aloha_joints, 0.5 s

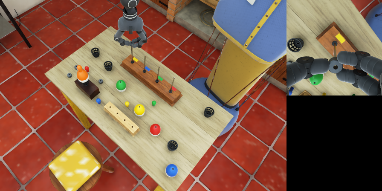R joints 119 53 -123 130 -73 8 17, 583 -305 179, 0 0 -100, -83 56 0, 10, tips 0 -19 158, 15 14 160, -15 14 160. Torso joints 735. Base. Camera 981 292 992, -30 -36 -88, -80 60 2
[2.082, 0.931, -2.138, 2.267, -1.276, 0.132, 0.298, 0.07, 0.000, -0.019, 0.158, 0.015, 0.014, 0.160, -0.015, 0.014, 0.160, 0.735, 0.000, 0.000, 0.000]

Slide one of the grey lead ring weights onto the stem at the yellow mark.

[2.053, 0.930, -2.143, 2.264, -1.264, 0.102, 0.296, 0.00, 0.000, -0.014, 0.156, 0.015, 0.009, 0.158, -0.015, 0.010, 0.158, 0.735, 0.000, 0.000, 0.000]
